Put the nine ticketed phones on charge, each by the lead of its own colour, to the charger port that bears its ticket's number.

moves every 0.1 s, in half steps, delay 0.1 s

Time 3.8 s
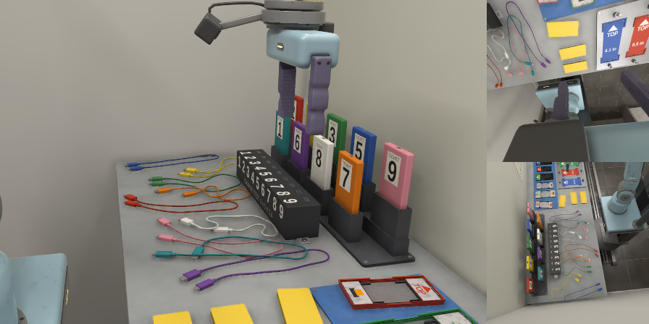C518 R515531386499600500527500404072e436462379

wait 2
R500502500e502492500
Re504482500
Re506476500
Re508472500
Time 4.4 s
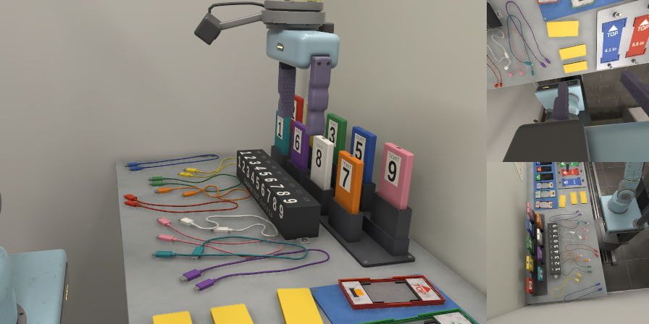C518 R515531386499600500527500404072e436460379

Re510466500
Re512464498
Re512466498
Re512468500
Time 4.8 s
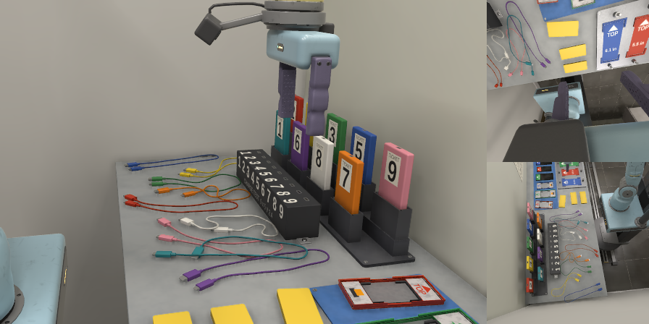C518 R515531386499600500527500404072e438453379

Re512470500
R500500500e510474500
R500498500e508482500
Re504490500
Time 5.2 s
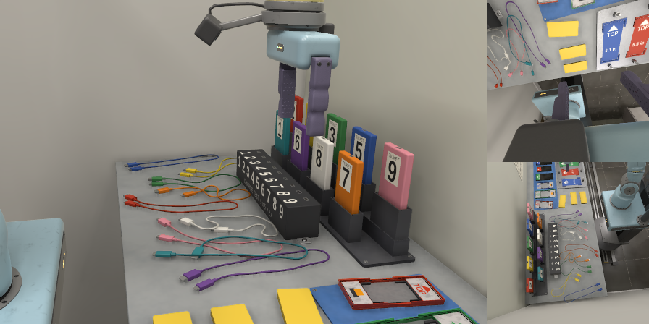C518 R515531386499600500527500404072e441447379

hold
hold
hold
B500506500
B500518500
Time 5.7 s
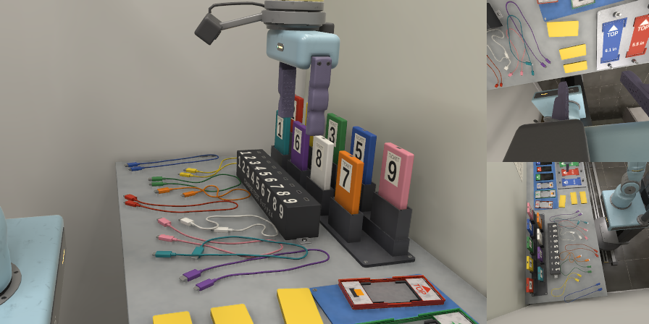C518 R515531386499600500527500404072e441446379

B500534500
B501545500
B501550500
B500548500
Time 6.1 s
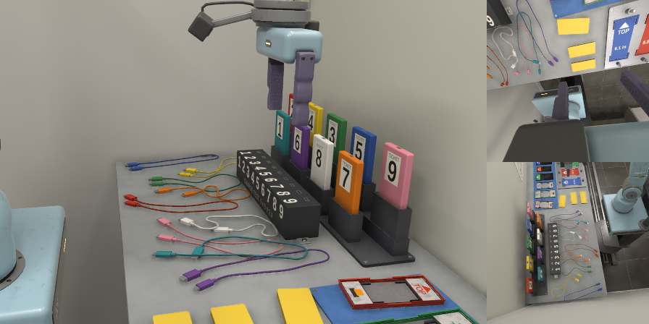C518 R511531398499600500527500404072e438446391

B500540500
B501525500
B501509500
hold
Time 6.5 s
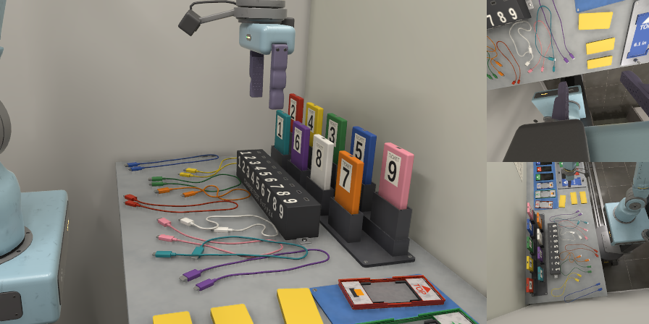C518 R507531416499600500527500404072e433446408

hold
hold
hold
R498502502500502500460
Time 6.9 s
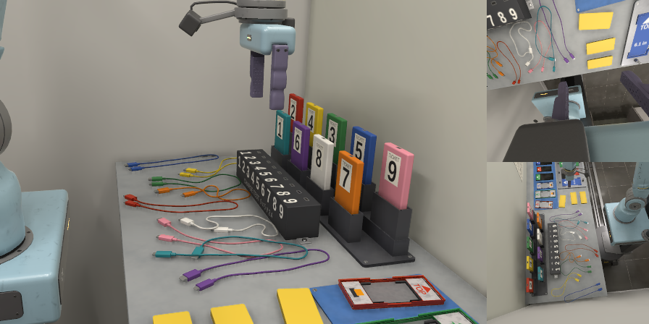C518 R507531415499600500527500404072e433446408

R494514510500506502460
R488528522500514504460
R480546536498524506460
R472562546498530506471
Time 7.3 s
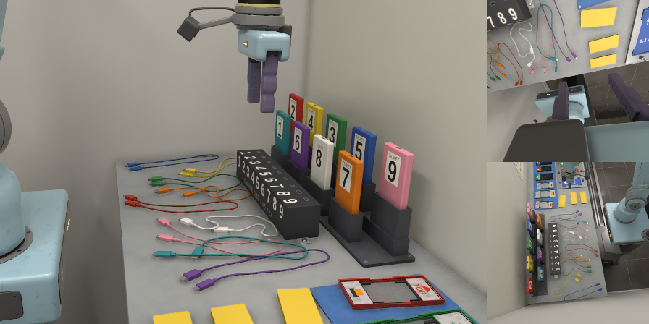C518 R505534417498600500522501402049e434446409

R468570554500534508500
R468570556500536508500
R468572556500538508500
R466572558502538510500
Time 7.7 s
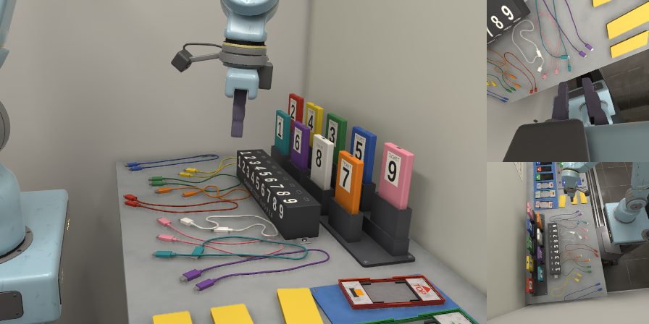C518 R499549428492600500497500400020e440448413

R466572558504538510500
R468572558504536508500
R468572556502536508500
R468572558504536508500
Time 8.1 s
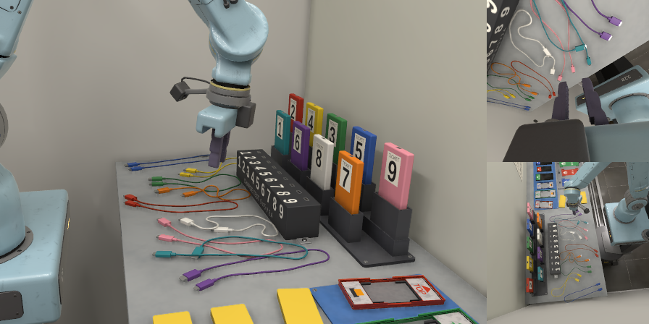C518 R492565441486599505469500405020e449452419

R468570560506536508500
R466568558504536508500
R468564558504536506500
R470558556506532506500
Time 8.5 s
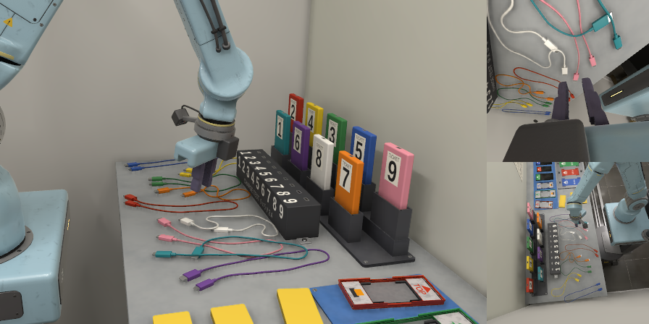C518 R485580454482598512444500417020e459459427

R478542542506524504500
R484526528504516504500
R492512514502508502500
R498504506
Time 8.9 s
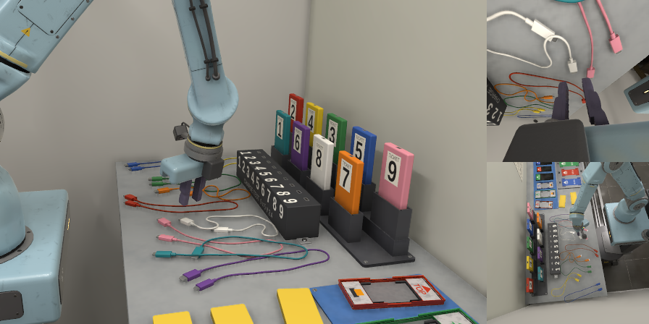C518 R480590464482597518429500429020e466465432

hold
R500500500500500500500
hold
hold
R498504500504500504500
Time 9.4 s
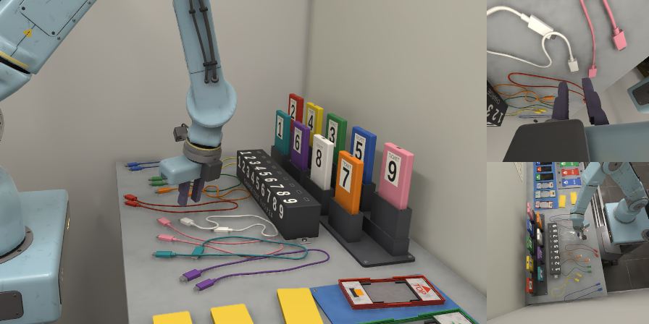C518 R479591464482597519428500430020e466466433

R498508500508498508500
R500512500514498514500
R498514502518498518500
R498516500520498520500
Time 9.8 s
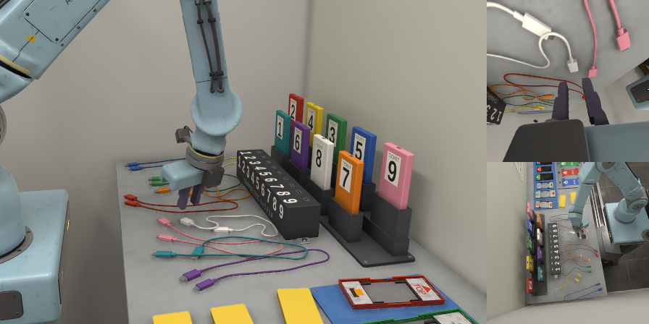C518 R479593465474593526429500430020e471469428

R500516500522496522500
R500516500522496522500
R500516502520498520500
R496518502514498514500
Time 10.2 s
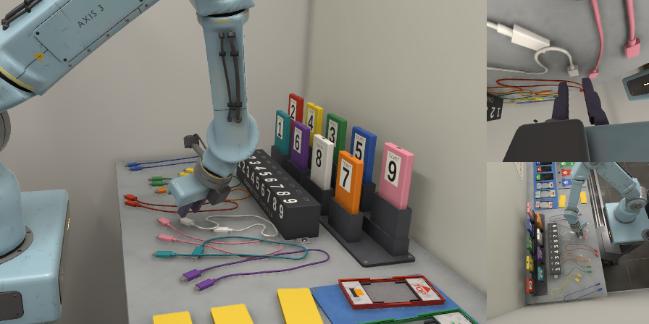C518 R479596465460583539431500428020e483478415

R498522500508498508500
R500524500
R500522500500500502500
R500512500
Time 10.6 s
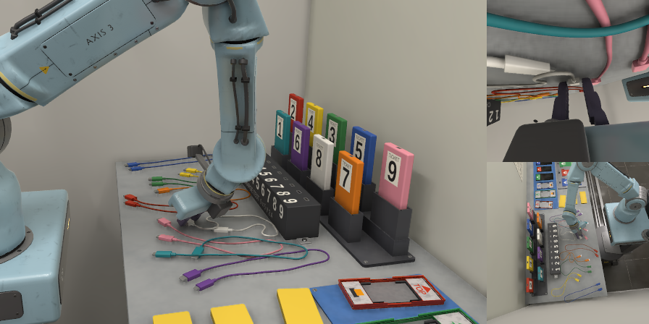C518 R478601465455578543431500427020e489486411

R500510500500500500480
hold
hold
hold
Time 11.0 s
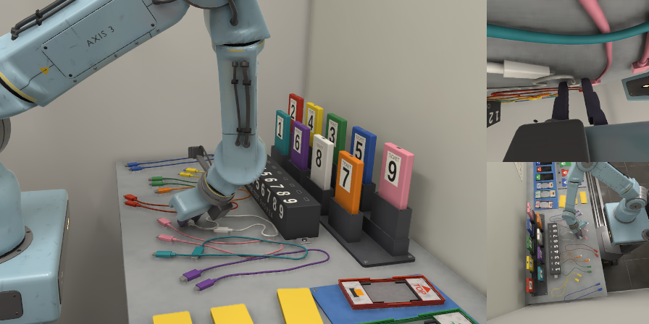C518 R478601465453577543431499427015e490487411

hold
hold
hold
hold
R502502502496496494500
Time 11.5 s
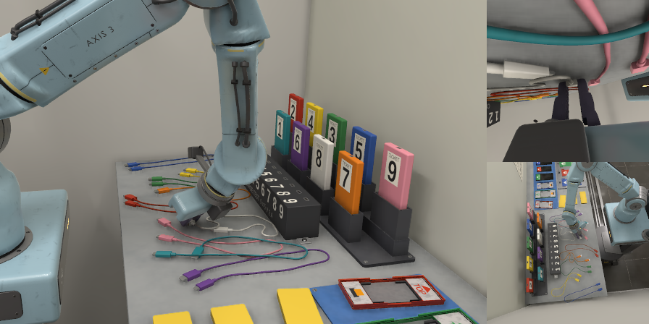C518 R478601465453577543431499427014e490487411

R502492500492492488500
R504480498488488482500
R504468496484484480500
R508464496482480478500
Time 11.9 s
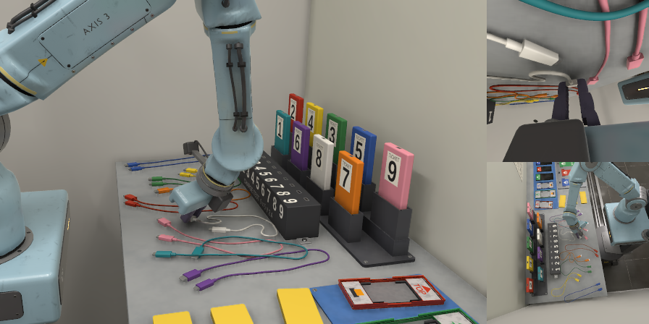C518 R479598464458584535437501422014e485482416

R514466498482480476500
R522470498482480474500
R528472498484480472500
R532474498486480472500
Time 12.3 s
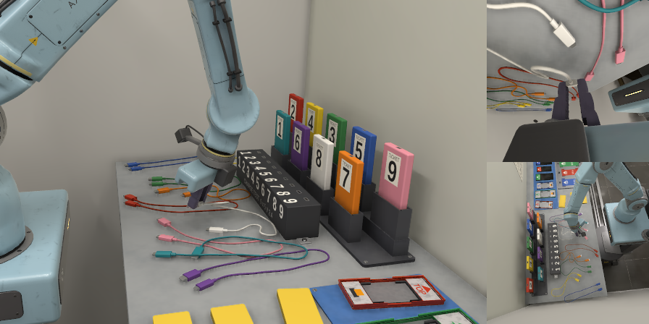C518 R483591464471594517450500414014e473470428

R538474500486480472500
R540476502486480472500
R540476500488480472500
R540476500490482472500
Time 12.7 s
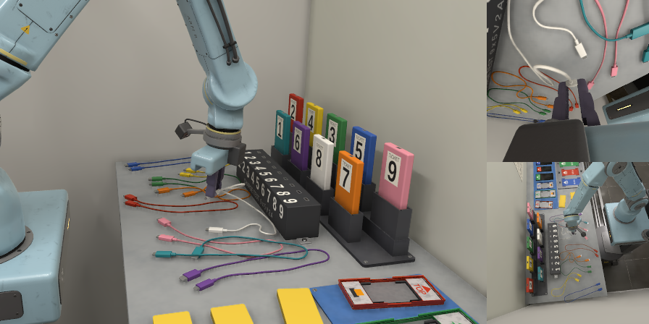C518 R491585463490599504464500407014e463465436

R540476500490482470500
R540476502492480470500
R540476502494480470500
R542474502494480470500
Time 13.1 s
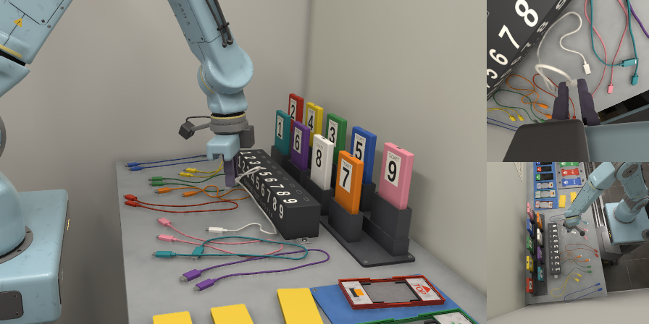C518 R500580463512599498478500402014e455461442

R540474504496480470500
R540476504496480470500
R540478504498480470500
R540480506500482468500
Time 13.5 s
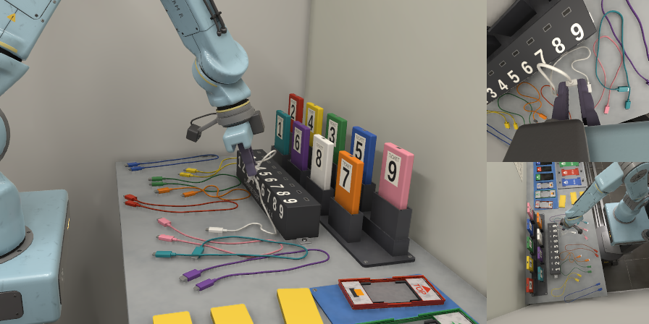C518 R509574464534594498494500400014e448460448

R540484506500482468500
R542490510500480470500
R542494510502480470500
R542500510504480470500e486540570
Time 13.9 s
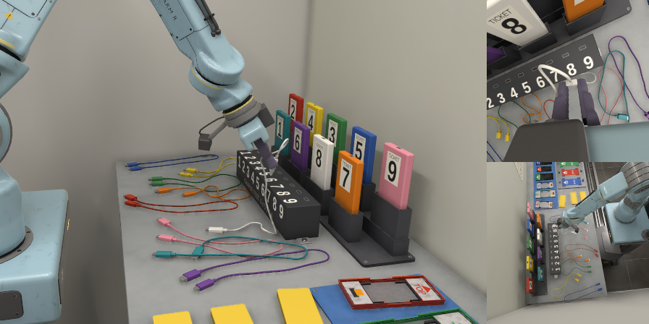C518 R518571466554584505509500400014e442462457

R540506514506480468500e494550572
R538512514506482470500e506554564
R536514510506484474500e514554552
R524522508504488482500e518548540
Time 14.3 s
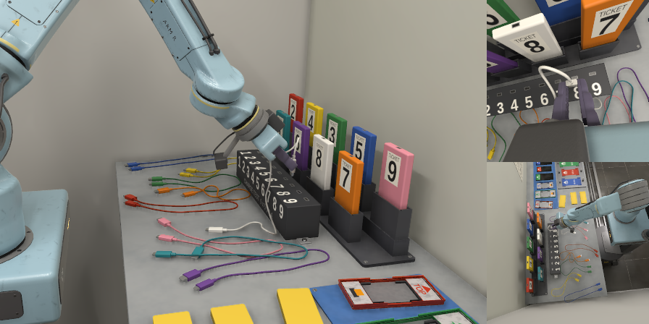C518 R527573468570569517523500403014e441472471

R512528504502494490500
R504520500
hold
hold
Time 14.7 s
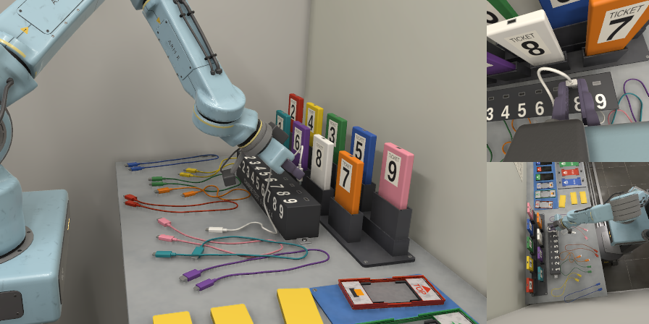C518 R529577469574564521528500404014e445480477

hold
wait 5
R502510498
R502520496
R502522496
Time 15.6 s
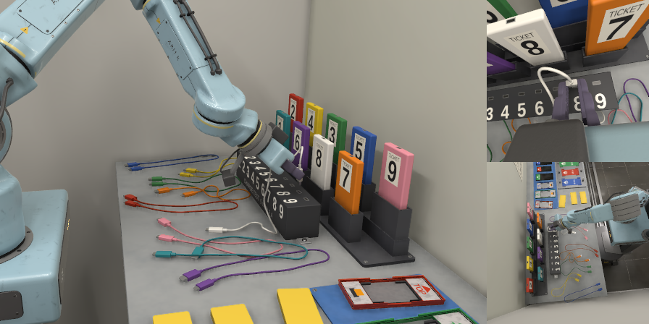C518 R529578469574564521528500404014e445480478

R500518498
R500514500
R500514502
R500514502
